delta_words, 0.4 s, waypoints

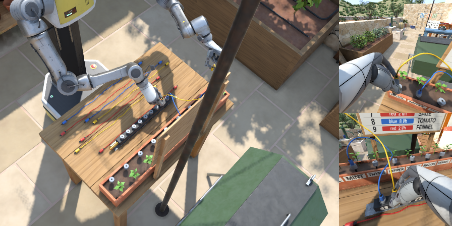R 144 1633 943, 55 82 18, 29 2 -96, 0, tips 18 40 123, 19 63 124, 7 49 67, -11 47 59. L 389 1472 1054, -8 82 -57, -99 0 15, 0, tips 18 -40 122, 19 -63 123, 7 -49 68, -11 -47 60. Base. Camera 1708, 10 88 47, 99 -11 0

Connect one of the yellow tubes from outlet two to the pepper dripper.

R down 8t502514494i502486493m500500500r500500500 L right 0 open 1t502487494i502512494m500500500r500500500 B500500500
